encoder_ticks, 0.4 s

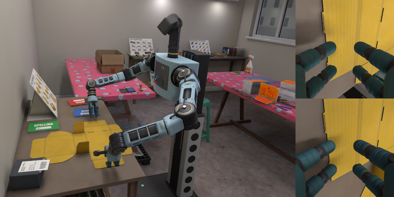R joints 29 54 -39 80 101 -75 -86, 474 -263 49, 0 65 -76, 1 76 65, 22, tips 18 -19 131, 19 19 131, -19 19 131, -19 -19 131. L joints 52 61 -73 76 -61 66 -93, 480 276 51, -1 -64 -77, -1 -77 64, 22, tips 19 19 131, 19 -19 131, -19 -19 131, -19 19 131. Torso joints 692. Base. Camera 703 1252 729, -36 -87 -34, -93 36 6
2383,2663,1605,2954,3197,1196,1074,22,18,-19,131,19,19,131,-19,19,131,-19,-19,131,2640,2743,1223,2913,1359,2799,991,22,19,19,131,19,-19,131,-19,-19,131,-19,19,131,692,0,0,2048

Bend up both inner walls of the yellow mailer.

2384,2643,1589,2920,3191,1210,1050,22,18,-19,131,19,19,131,-19,19,131,-19,-19,131,2624,2718,1220,2875,1360,2789,964,22,19,19,130,19,-19,131,-19,-19,131,-19,19,131,692,0,0,2048
